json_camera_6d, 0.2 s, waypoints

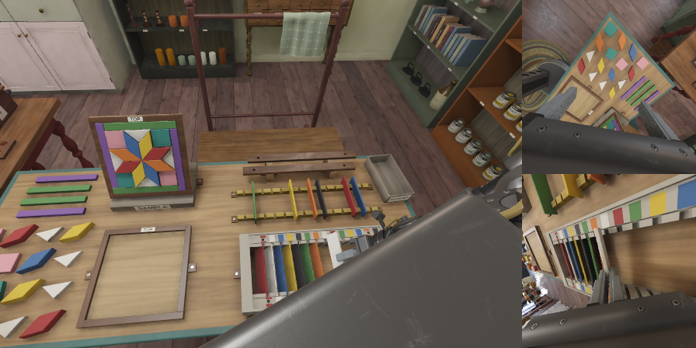R 232 238 727, -60 46 66, 80 26 54, 5. L -694 47 406, -1 61 79, -56 -66 50, 110. Camera 803, 3 -60 -80
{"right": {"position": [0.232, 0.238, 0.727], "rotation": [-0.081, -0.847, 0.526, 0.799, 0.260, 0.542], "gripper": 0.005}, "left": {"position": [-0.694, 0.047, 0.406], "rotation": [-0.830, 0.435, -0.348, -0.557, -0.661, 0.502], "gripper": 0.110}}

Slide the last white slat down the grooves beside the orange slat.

{"right": {"position": [0.233, 0.247, 0.735], "rotation": [-0.080, -0.837, 0.541, 0.795, 0.274, 0.541], "gripper": 0.000}, "left": {"position": [-0.694, 0.047, 0.407], "rotation": [-0.828, 0.438, -0.350, -0.560, -0.659, 0.502], "gripper": 0.110}}
